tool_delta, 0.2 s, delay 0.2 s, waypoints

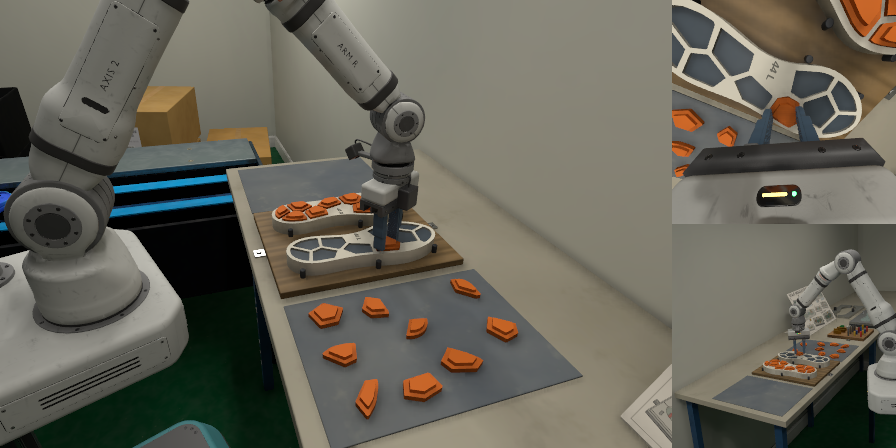R 99 414 672, 0 100 0, 64 0 77, 33. Base. Camera 456, 1 50 87, 100 -2 0

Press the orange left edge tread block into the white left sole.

R500501496499501500494 B500500500
